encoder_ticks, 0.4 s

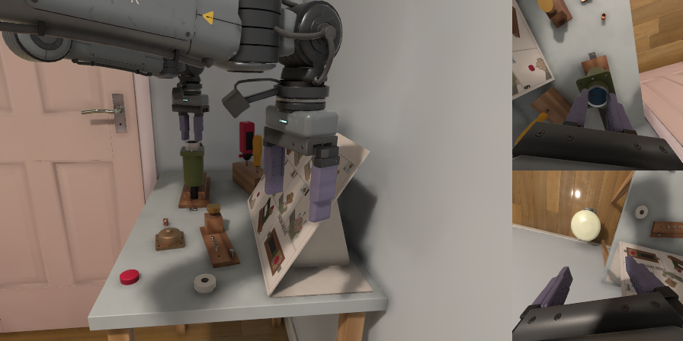R joints -31 2 -3 120 6 -89 -2, 253 -240 240, 0 0 -100, 0 100 0, 94. L joints -17 -6 18 106 0 -88 20, 312 339 208, 0 0 -100, -62 78 0, 33. Torso joints 730. Base. Camera -11 -576 414, 49 82 -31, 86 -51 2
1697,2067,2014,3412,2111,1036,2025,94,1859,1984,2254,3250,2046,1044,2274,33,730,0,0,2048

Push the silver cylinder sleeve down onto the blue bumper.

1697,2067,2014,3412,2111,1036,2025,94,1860,1984,2254,3240,2046,1053,2274,32,730,0,0,2048
